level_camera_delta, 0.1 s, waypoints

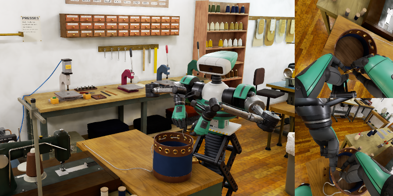R 222 602 1628, 27 96 10, -30 18 -94, 0, tips 15 38 124, 17 56 126, 7 44 65, -10 41 58, -21 40 53. L 256 609 1617, -28 54 79, 23 -76 60, 0, tips 16 -36 125, 16 -58 126, 7 -45 63, -10 -43 56, -22 -42 51. Base. Camera 1708, 0 25 97, 100 -2 0

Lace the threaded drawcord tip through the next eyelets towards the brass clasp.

R500500500500500500500t501511497i502489496m500501497r500500499l500500499 L499500500500500500504t500504500i499496500m500501500r500500500l500500500 B500500500
